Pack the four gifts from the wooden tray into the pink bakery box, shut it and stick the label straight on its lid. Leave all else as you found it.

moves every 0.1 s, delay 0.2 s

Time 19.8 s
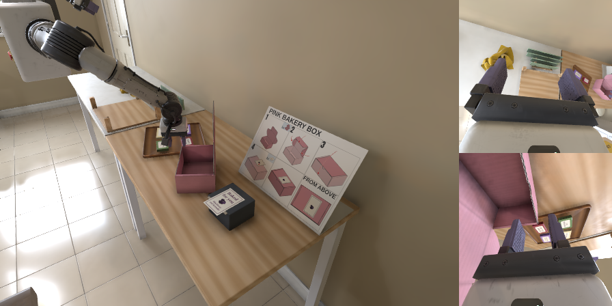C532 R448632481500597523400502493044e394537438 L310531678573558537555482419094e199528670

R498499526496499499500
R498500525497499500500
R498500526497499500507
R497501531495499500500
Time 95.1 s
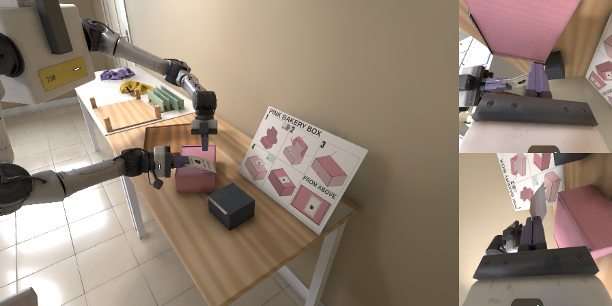C532 R463630445597514521486599497000e369605372 L478631460501591458600500503000e441585553

R503505544500511500500e516523547
R506505531500508499500e512516538
R506504516500505499500
R503502506
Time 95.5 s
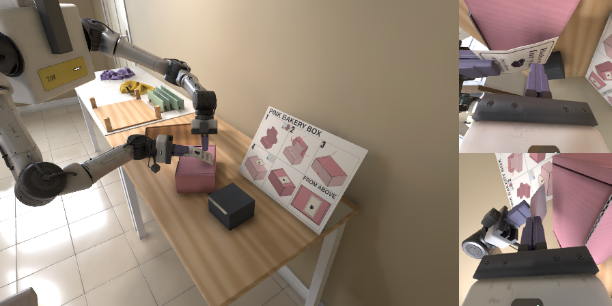C532 R463632463599514505486599499000e375614391 L478631461501591458600500503000e441585553

hold
hold
R496506499 L500505500500501500500
R492512499 L500510500
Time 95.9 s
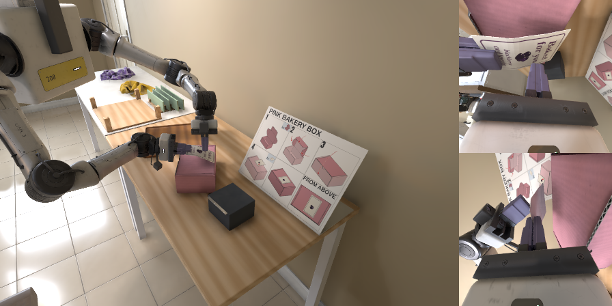C532 R464633465599514503486599500000e376615394 L478631461501591458600500503000e441585553

R490516500 L499517499
R491515500 L500522499
R494514500 L501523500e497507497
R496513499 L501521501
